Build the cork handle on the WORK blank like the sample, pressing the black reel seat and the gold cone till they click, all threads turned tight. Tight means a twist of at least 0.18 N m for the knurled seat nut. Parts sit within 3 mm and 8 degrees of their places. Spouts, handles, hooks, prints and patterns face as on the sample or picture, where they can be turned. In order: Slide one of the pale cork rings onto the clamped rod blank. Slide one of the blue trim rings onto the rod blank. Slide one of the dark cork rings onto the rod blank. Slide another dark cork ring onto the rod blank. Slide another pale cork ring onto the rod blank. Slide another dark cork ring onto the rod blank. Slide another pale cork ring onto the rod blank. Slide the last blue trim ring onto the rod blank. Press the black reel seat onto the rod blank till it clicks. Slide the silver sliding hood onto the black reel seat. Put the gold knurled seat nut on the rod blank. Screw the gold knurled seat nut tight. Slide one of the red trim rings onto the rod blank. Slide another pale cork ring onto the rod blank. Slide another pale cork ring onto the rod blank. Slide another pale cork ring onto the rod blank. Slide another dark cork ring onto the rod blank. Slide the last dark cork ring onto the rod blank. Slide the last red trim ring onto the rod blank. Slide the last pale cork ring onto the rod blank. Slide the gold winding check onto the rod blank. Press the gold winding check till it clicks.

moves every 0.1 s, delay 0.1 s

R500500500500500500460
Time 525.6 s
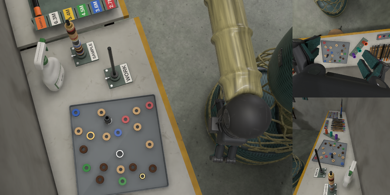C576 R556723285500600500492500400112e551678404

R498504501499502500460
R495511504498506500460
R490520507495512500460
R485528510492518501474
R482533512490524501500
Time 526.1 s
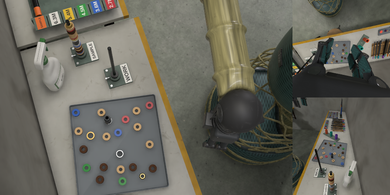C576 R553729286499600495479495402044e550679408

R481534513488529501500
R481533512487531501500
R482531512487532501500
R482529511487532501500
R482527511487532502500
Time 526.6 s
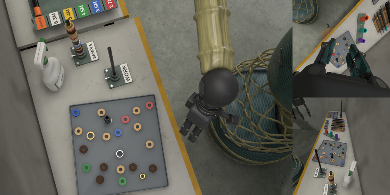C576 R543747293489596475431475432044e548683426

R482525511487532502500
R482524511487531502500
R482524512487531501500
R483525512487532501500
R483524513487532501500e504495501
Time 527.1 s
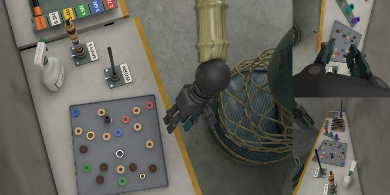C576 R532761299469588465408463489044e552680435

R483524513487532502500e500500499
R482524514487532502500e496505496
R482525514488532501500e492510494
R483526514488532501500e488515493
R483527515487532502500
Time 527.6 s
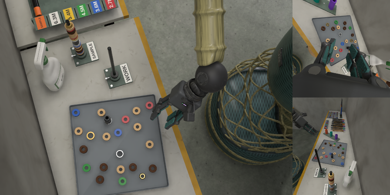C576 R523775306447580470421467551044e552681435

R482528516487532502500
R482529516488533501500
R482532516488533501500
R482534517488532502500
R481539518488532502500
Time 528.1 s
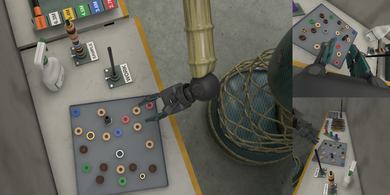C576 R513791315433573488466484593044e543694430

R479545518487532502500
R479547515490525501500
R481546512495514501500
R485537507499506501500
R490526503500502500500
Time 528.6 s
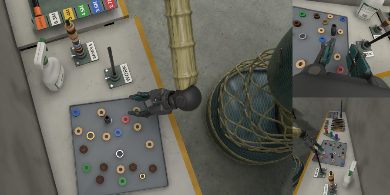C576 R502815323430571505508501600044e535715426

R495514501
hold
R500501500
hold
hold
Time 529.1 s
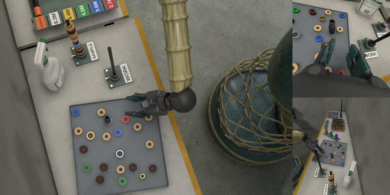C576 R500820323430571505508501600044e533721425

R503500499500498500500
R507502497500495500500
R511504494500492501500
R514505492500489501500
R515505491500489500500
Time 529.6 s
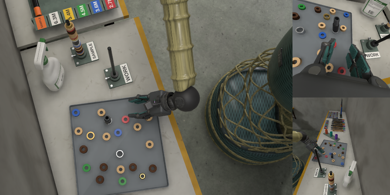C576 R503822321429571499499501600044e533721426

R514505493500493500500
R511504495
R505502497500499500500
hold
hold
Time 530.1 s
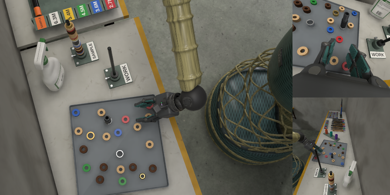C576 R508823318430571493490500600044e533722425

hold
R501500499500498500500
R501500499500495500500
R502500499500492500500
R503500499499489500500
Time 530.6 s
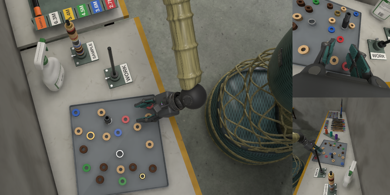C576 R509823318430571489485500599044e533721426

R503499498499487500500
R503499498500485500500
R503500498500486500500
R504500497500488500500
R506500496500492500500
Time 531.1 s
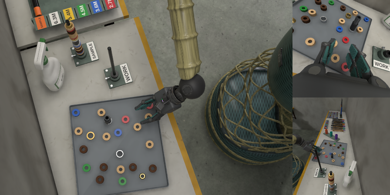C576 R510824317435571473462501592044e535720434

R508499495
R506500497
hold
R501500500
hold
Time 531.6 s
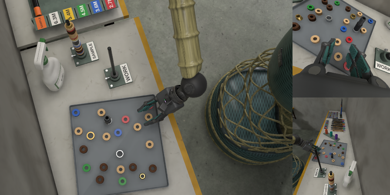C576 R513823316436570469457501590044e535719435

hold
hold
R499506500
R499513500
R500515499
R500512499
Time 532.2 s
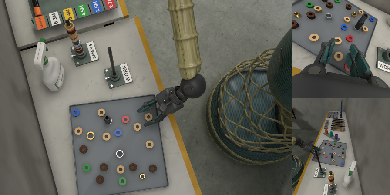C576 R513827316436571469457501590044e534721434

R500508500
R500504500
R500504500
R500504500
R500503500
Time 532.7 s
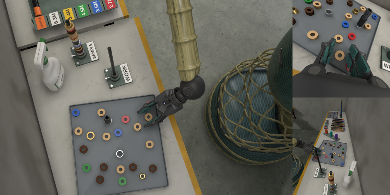C576 R513831316436570469457501590044e533725434

hold
hold
R500500501
R500498501
R500498500
hold
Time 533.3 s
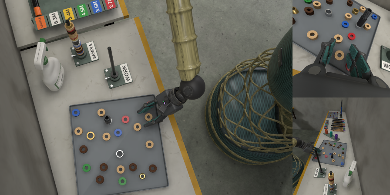C576 R513830316436571469457501590044e534725434

hold
hold
R500500500500500500460
R500500500500500500460
R500500500500500500460
R501499500500500500471
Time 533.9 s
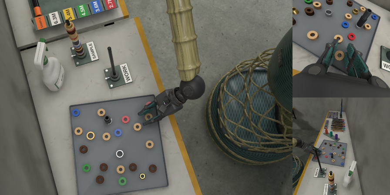C576 R513830316436571469457501590029e534725434

hold
R500500500
R499496500
R500488500
R500476501e506478503
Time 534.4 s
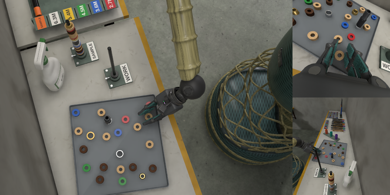C576 R513829316436571469457501590029e534724434

R498464503500502500500e509469506
R497455506500504500500e512463508
R496450509500506500500
R495447512500508500500
R494447514500510500500
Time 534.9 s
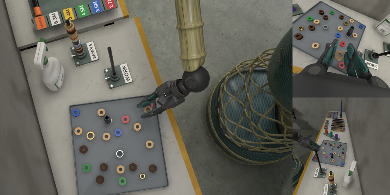C576 R511807319434570473464501593029e539708438

R493448515500511500500
R492449516501512500500
R492449518501512500500
R492449519500512500500
R490450521500512500500
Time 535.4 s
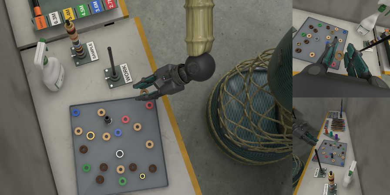C576 R508778328430571488483501599029e549689444

R489451522500512500500
R489453524501511500500
R488455527501510500500
R486463531500508500500
R485475533500506500500
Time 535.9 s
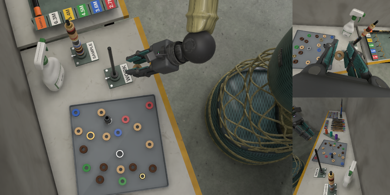C576 R501753342429571502503501600029e561675452

R487488530
R490499522
R494504513
hold
hold
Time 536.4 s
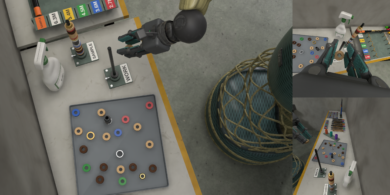C576 R496749354430571504507501600029e567675463

hold
R500500500500501500500
R498500501
R492500502
R485501503
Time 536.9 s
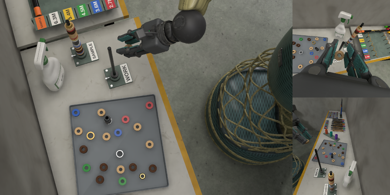C576 R495749354430571505508501600029e567675463

R475504506
R467505508
R471505507
R480504504
R491502502
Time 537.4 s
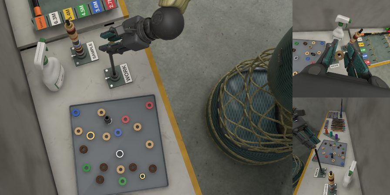C576 R481752357430571505508501600029e564679463

hold
R500500500500500501500
hold
hold
R501503499
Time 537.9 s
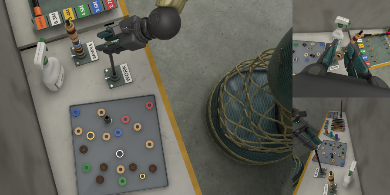C576 R480752357429570505508501600029e563680463

R501507499
R500509500
R500510500e496507501
R500513500e494509501
R499521500
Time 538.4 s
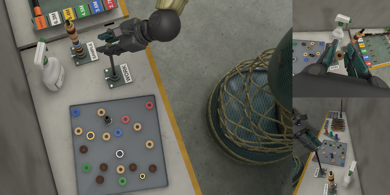C576 R480756357429570505508501600029e562682463

R499529499
R499537499
R499545500
R499550500
R499552499
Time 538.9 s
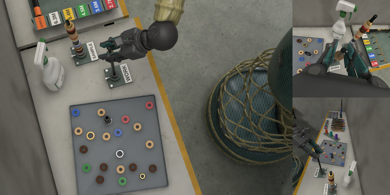C576 R480774357429570505508501600029e557689461

R499552499
R499551499
R499551499
R500551499
R500551499
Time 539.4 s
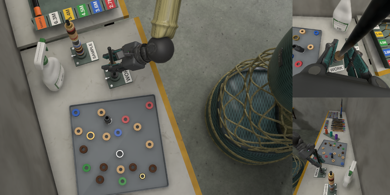C576 R480800357429570505508501600029e548703458

R500547499
R499540500
R499529500
R500520499
R499514499
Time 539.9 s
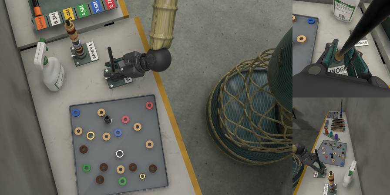C576 R479820357429570505508501600029e542716455

R498511499
R498511500
R497512500
R497513500
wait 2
R499507500
R501502499500500499515
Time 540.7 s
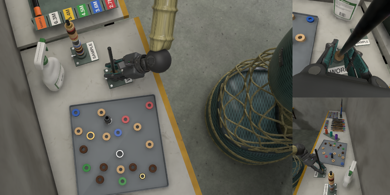C576 R480821357429570505508501600029e541718454

R501500499
hold
hold
hold
hold
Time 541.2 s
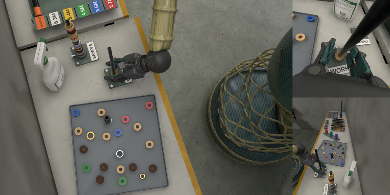C576 R480821357429571505508501600044e541718454

R508497499
R516493499
R526489498
R532487495
R527485490500501500500
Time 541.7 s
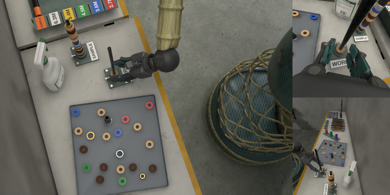C576 R488818357429570505508501600044e542715456

R516483482500502500500
R502481470500504500500
R491479461500506500500
R483478456500508500500
R479479455500510499500
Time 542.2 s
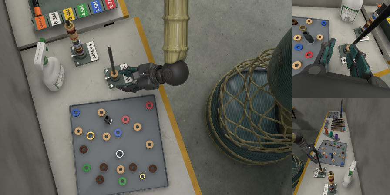C576 R491808342430570510515501599044e540710445

R474482455500511500500
R470486457500511500500
R464493461500511500500
R459500468500511501500
R456511478500511501500
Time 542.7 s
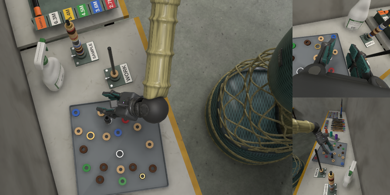C576 R476801319434571524536501593044e535711417

R455520488500511501500
R455529500500510501500
R458534509500509501500
R463535515500507501500
R468532516500505501500
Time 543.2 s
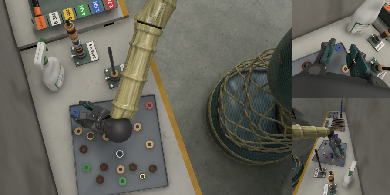C576 R452814316441571537554500584044e531726398

R477525514500503501500
R485517511
R493509506500500501500
hold
R500500501
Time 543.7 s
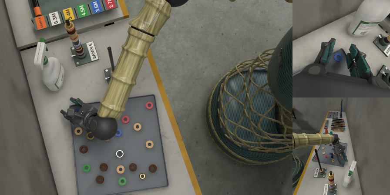C576 R443824321442571540557501582044e530737396

hold
hold
hold
R501499501502500498500
R501499502505500496500
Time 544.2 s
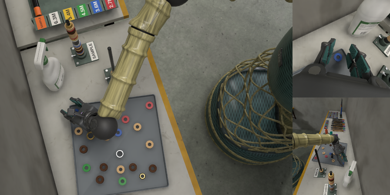C576 R443824321442571540557500582044e530737396

R502499502509500494500
R502500502512500492500
R502500502514500490500
R501500503515500490500
R502500503515500490500
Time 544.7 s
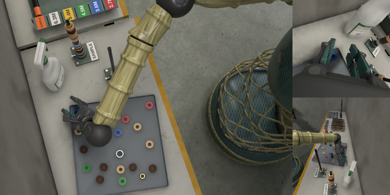C576 R444824323452569554555476580044e531738388

R502501503514500491500
R502500502510500493500
R502500503507500495500
R501505502
R500509501
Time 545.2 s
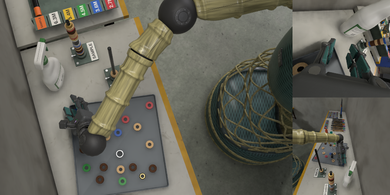C576 R445824325461563567550454573044e533742377

R500509500
R501505499
R504502497
R506501496
R507501495
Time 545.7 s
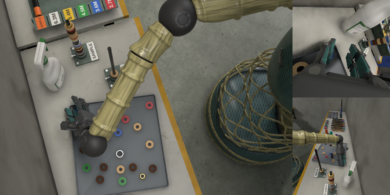C576 R446827324460563567550454573043e533745376

R508500495
R508500494
R507500495
R504499497
R501497499
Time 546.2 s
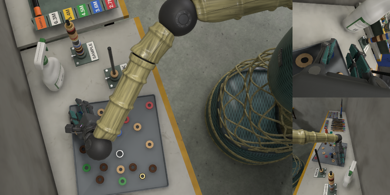C576 R450827321460563567550454573044e533744375

R500495500499500501500
R500495499497500502500
R500496499495500503500
R499497499495500503500
R499497500495500504500
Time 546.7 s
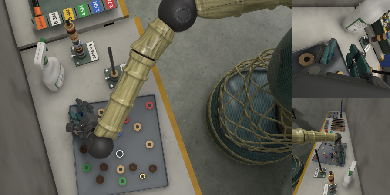C576 R450825321458565564552459575044e533741378

R499497499494500504500
R499498498493500505500
R499498499492501506500
R499499498490500507500
R498499498488500508500
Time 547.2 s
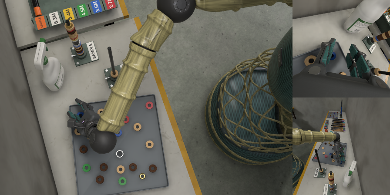C576 R449824320452568555555475579044e532738384

R498499498488500508500
R498499497488500508500
R498500497490500507500
R498501498493500504500
R498500499497500502500
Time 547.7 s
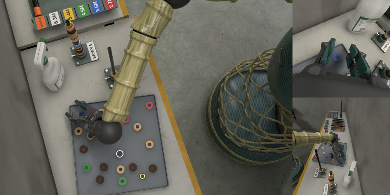C576 R448824319443571541557499582044e530736394

hold
hold
R501500500
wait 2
R500500500500502500500
R500500500500505500500
